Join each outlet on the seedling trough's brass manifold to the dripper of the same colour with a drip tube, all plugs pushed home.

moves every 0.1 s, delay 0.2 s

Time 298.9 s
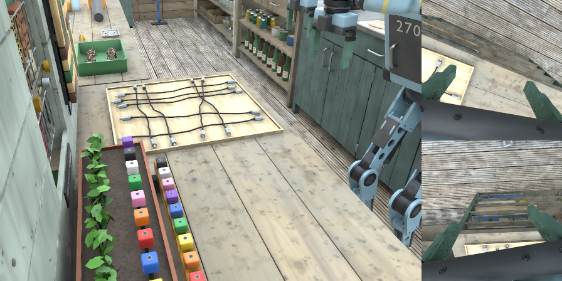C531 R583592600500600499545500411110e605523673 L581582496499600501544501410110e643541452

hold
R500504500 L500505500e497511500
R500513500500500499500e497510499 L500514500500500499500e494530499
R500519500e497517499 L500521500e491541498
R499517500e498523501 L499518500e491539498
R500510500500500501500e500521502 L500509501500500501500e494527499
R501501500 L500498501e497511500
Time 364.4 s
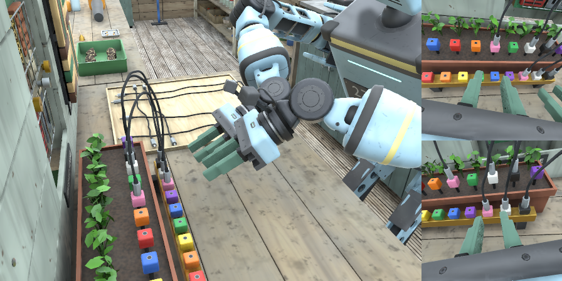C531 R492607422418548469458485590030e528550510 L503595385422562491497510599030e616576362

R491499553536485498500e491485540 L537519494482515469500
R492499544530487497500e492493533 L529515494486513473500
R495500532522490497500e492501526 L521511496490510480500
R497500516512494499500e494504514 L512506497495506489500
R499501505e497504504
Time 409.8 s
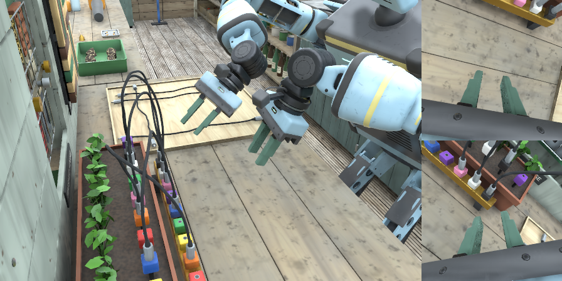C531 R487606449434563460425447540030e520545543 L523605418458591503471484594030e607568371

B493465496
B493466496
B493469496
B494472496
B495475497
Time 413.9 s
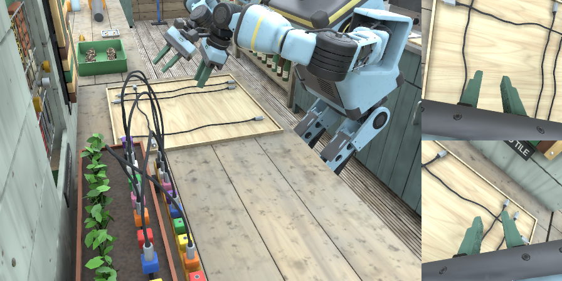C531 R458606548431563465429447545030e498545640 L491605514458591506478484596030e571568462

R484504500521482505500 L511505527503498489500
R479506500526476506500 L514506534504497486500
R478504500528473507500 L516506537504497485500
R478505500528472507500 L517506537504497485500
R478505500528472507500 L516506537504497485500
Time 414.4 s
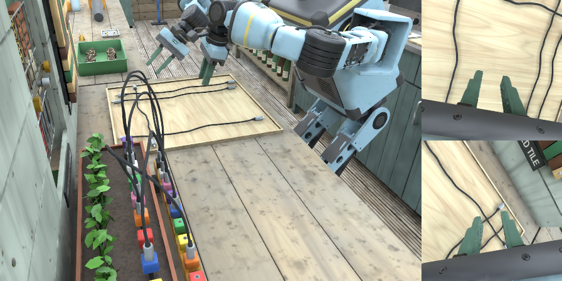C531 R450608548435569468427432501030e498545637 L496607527475596510472483594030e562567470

R478506500527471507500 L516506537504497485500
R479505500526471506500 L516505536504497485500
R479505500525471506500 L516505536503497485500
R479505500525470506500 L515505536503498485500
R479505500524470505500 L515505535503498485500
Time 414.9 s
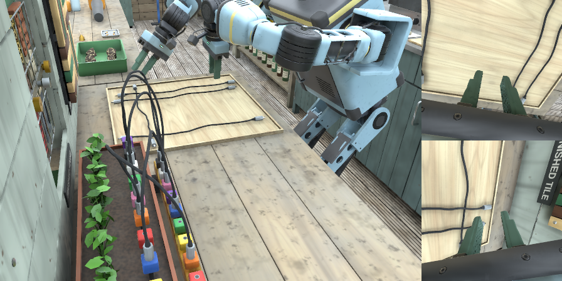C531 R438610548442577472453441435030e497548632 L505611547502599516462486591030e552569482

R480506500523470504500 L515504535503497486500
R480506500523469504500 L516504535502497486500
R480506499522468504500 L515505535502497485500e487506527
R479507500521469504500 L514506535502497485500
R483513500517474503500 L512512529502498488500
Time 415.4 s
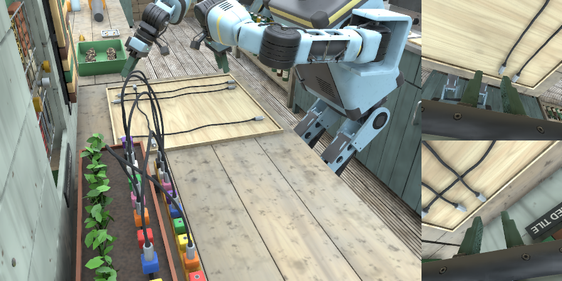C531 R427613548449583476499472404030e496556626 L513613565526594521455493589030e545572493

R488521500513480502500 L510521521501499491500
R493524500508488502500 L505524511501499495500
R497523499 L502522504
R499515500 L500515500
R500506500
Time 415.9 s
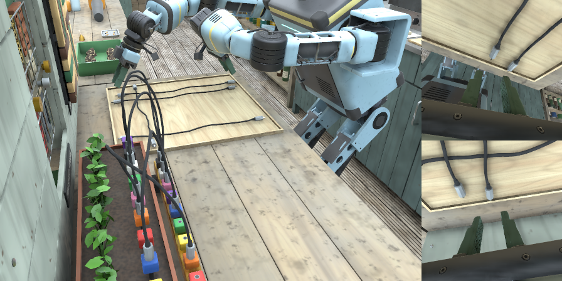C531 R419622548455587480540500408030e496567617 L519621578544587524452500588030e541579504

L500501500
hold
hold
R501508499500503500500 L500508499500505500500
R502520498500508500500 L500520498500512500500
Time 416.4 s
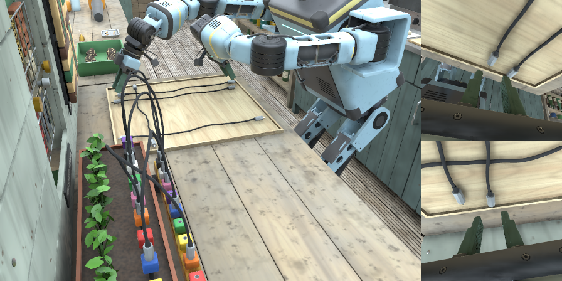C531 R419626548454587480541500409030e495569616 L519625579544587525451500587030e541581504

R502525497500509500500 L500525498499512500500
R500522499500506500500 L500522499500508500500
R500515500 L501515499
R500511501500501500500 L501511500500501500500
R500506500 L500506500
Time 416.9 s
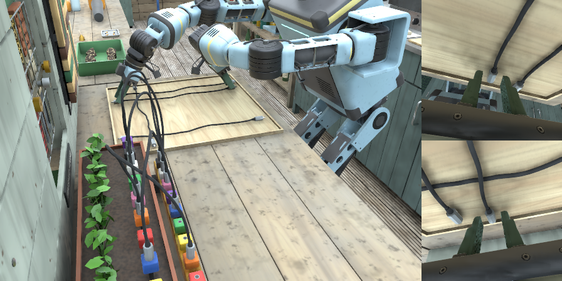C531 R420635547453587485531500405030e496574613 L519635578547586517465500594030e540585508

hold
hold
R500503500500500500470 L500502500500500500470
hold
hold
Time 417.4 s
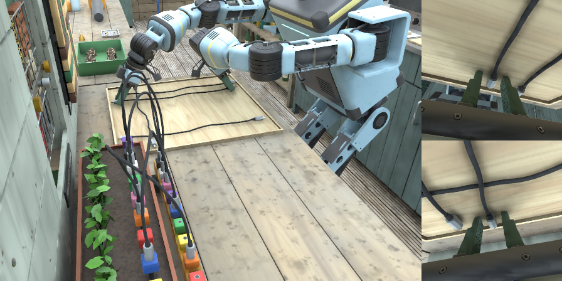C531 R420637547452586485530500405030e496575612 L519637578547587517466500594030e540587508

hold
hold
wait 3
R501494502 L497493499
R504484503 L495483497
R507470502497504500500e498473511 L491472494500500503500
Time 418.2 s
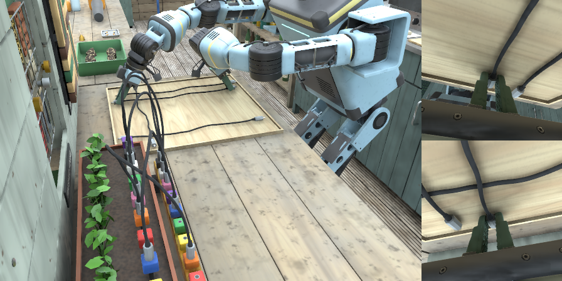C531 R420637547452586485530500405014e496575613 L519637578547587517466500594013e540587508

R510464501493508499500 L487468488500501506500
R512463501487515498500 L482469479501503511500
R514467500482522497500 L477474470502504515500
R514468499478527497500 L474478465503504519500
R514469499475529496500 L472480462503505521500
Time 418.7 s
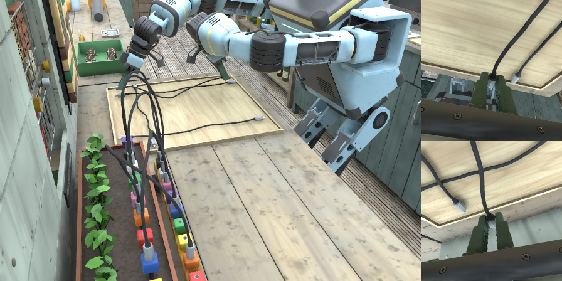C531 R424622548451585482517489402014e495562620 L513623572539591517468496595013e541578504

R515469499473529495500 L471479461502506522500
R515469499473529494500e506475518 L472479461501505522500
R515470499473529492500e505480517 L472479461500505522500
R515471499472528491500e502488520 L472479460500506522500
R514474498471527491500e501492520 L472481462500506522500
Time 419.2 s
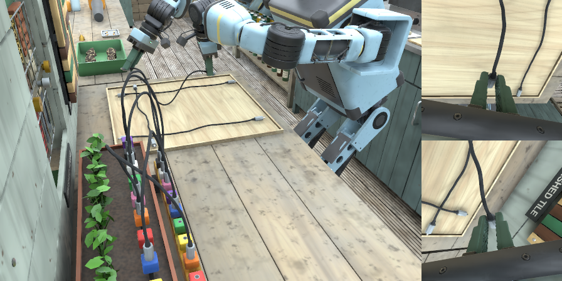C531 R433603548445578470461444427014e498546633 L497610550499598519483481597013e551569484

R513480499471527491500e501494517 L473486464499505521500
R513485499471526490500e501495516 L474489465498505522500
R513491499471526489500 L475492466498505522500
R512494499470525488500 L476495468498505522500
R512496499470524488500 L477496468497505522500
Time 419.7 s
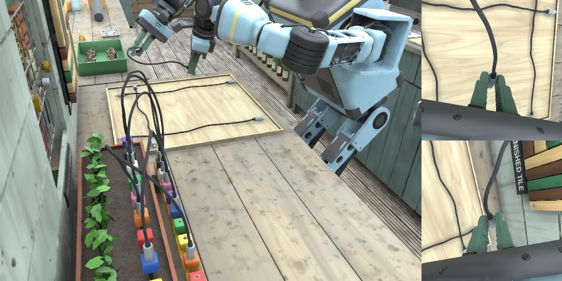C531 R441592547440569459428431491014e498543642 L482602529462590519502480598013e562570470

R512497499469523487500 L477495468497504522500
R512497499469522486500 L477494468497504522500
R512497499469521485500e495514513 L477495468496504522500
R512497499470520486500e495515511 L478494469496503522500
R510497499475516488500e496513509 L483495475497502518500
